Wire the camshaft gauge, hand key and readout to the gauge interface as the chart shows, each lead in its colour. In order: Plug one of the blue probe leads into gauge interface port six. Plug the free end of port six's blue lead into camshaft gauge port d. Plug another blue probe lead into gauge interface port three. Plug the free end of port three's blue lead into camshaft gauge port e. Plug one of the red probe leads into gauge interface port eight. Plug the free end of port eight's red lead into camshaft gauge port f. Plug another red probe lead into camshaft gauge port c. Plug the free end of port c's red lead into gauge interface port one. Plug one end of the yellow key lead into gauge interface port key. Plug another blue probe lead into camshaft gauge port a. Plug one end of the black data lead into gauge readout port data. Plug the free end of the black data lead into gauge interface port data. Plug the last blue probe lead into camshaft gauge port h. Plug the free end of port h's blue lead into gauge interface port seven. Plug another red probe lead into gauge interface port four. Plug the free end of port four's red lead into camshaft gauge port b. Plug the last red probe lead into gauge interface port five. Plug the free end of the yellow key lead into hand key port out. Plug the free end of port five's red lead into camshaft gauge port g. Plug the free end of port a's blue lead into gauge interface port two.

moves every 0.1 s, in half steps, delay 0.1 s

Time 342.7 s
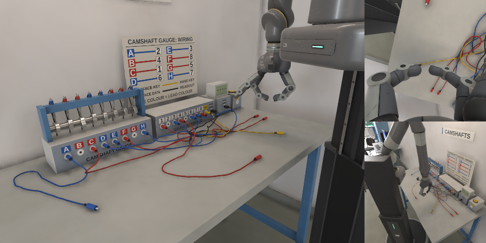C519 R580559474500600500411500546015t500480658i530625657m500517660r470624657e582393456

B511501572
B510501566
B508501559
B507500552
B506500542
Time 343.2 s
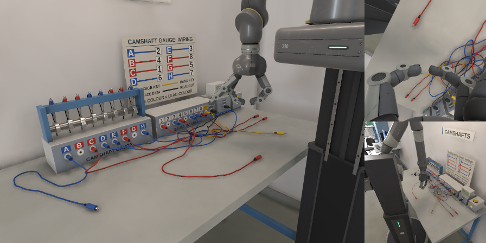C519 R554559462500600500402500518015t500480658i530625657m500517660r470624657e563393447

B505500532
B503500520
R503498501500502500500 B501500509
hold
B500500502
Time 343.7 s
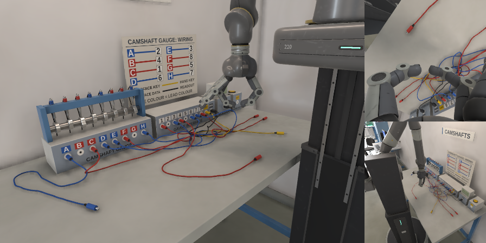C519 R546559456500600500400500509015t500480658i530625657m500517660r470624657e556393442

B500500503
B501500505
B501500506
B501500508
B501500510
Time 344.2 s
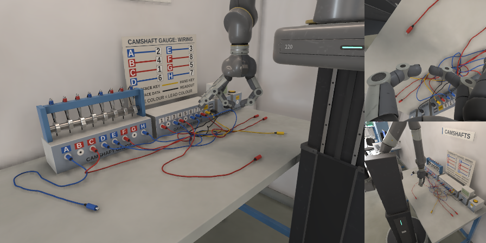C519 R545559456500600500400500508015t500480658i530625657m500517660r470624657e556393442

B502500511
B502500511
B502500513
B502500514
B502500515
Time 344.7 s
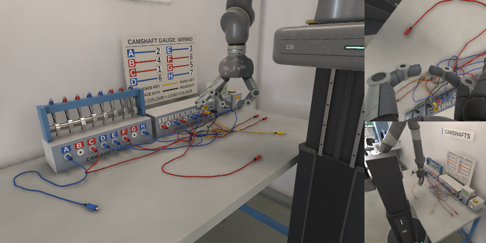C519 R542559453500600500400500503015t500480658i530625657m500517660r470624657e553393439

B502500515
B502500516
B502500517
B503500517
B503500517
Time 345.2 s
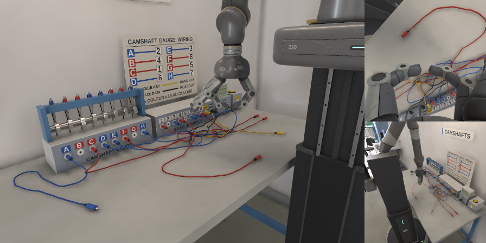C519 R537559449500600500400500497015t500480658i530625657m500517660r470624657e550393436

B502500517
B502500518
B503500518
B503500517
B502500516
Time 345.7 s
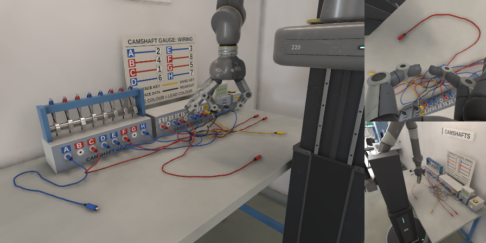C519 R533559444500600500400500491015t500480658i530625657m500517660r470624657e546393432

B502500516
B502500516
B502500515
B502500514
B502500513
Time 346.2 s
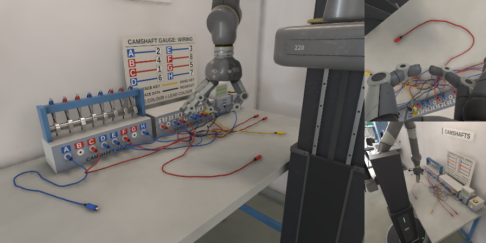C519 R529559440500600500401500485015t500480658i530625657m500517660r470624657e543393429

B502500511
B502500510
B501500509
B501500508
B501500507
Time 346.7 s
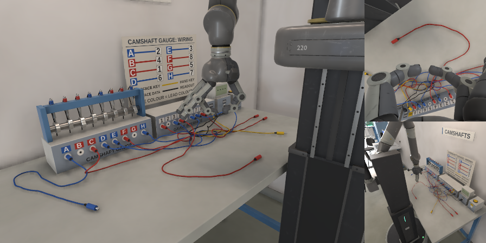C519 R527559436500600500402500480015t500480658i530625657m500517660r470624657e541393426

B501500505
B500500503
B500500502
hold
hold
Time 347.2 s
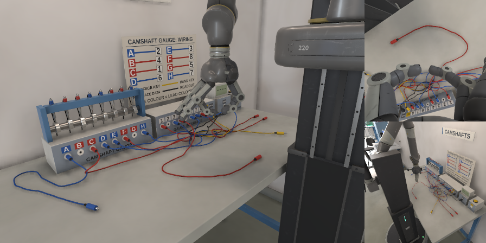C519 R526559435500600500402500479015t500480658i530625657m500517660r470624657e540393425

hold
hold
hold
hold
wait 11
R504514518
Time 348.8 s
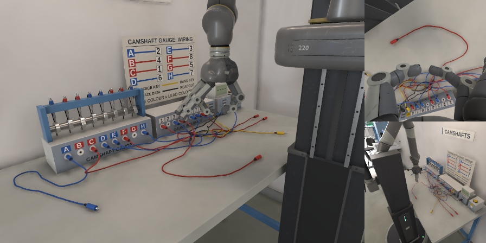C519 R526559435500600500402500479015t500480658i530625657m500517660r470624657e540393425

R510530535500504500500
R524542538500528500500
R538546531500552500500
R551544520500566500500
R560542509500572500500
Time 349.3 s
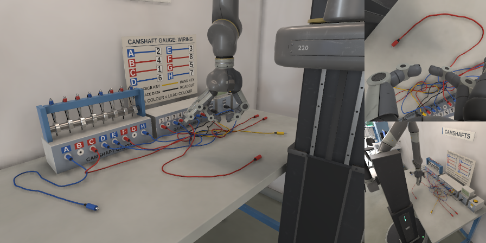C519 R532569443500600500400500506015t500480658i530625657m500517660r470624657e538400435

R563542506502572499500
R565540503502572499500
R565538499501568502500
R564534497501560502500
R558528495500538500500
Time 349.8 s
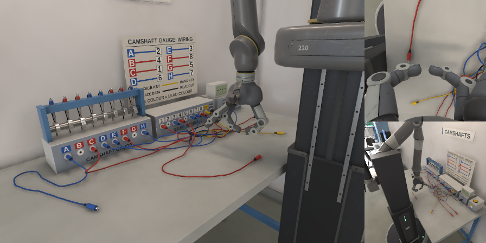C519 R550580444500600500426500567014t500480658i530625657m500517660r470624657e543411451

R542520494e509528526
R522512497e492516509
R506504498e494506500
Re497500497
hold
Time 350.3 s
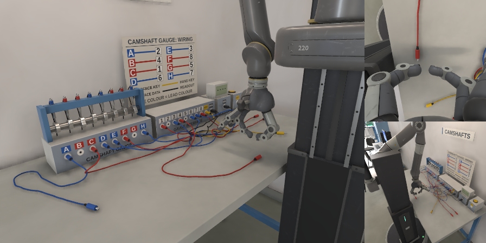C519 R557584443500600500434500575014t500480658i530625657m500517660r470624657e548418458

R499502496
R495522480e466530505
R492542465e435560507
R491550461e423572503
R492548469e427568495
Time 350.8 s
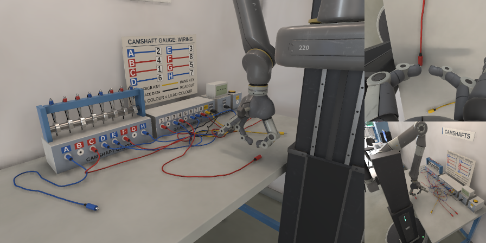C519 R557589439500600500434500575014t500480658i530625657m500517660r470624657e541424459

R495540479e440558491
R498530488e457544491
R500522494
R499516498
R500508500
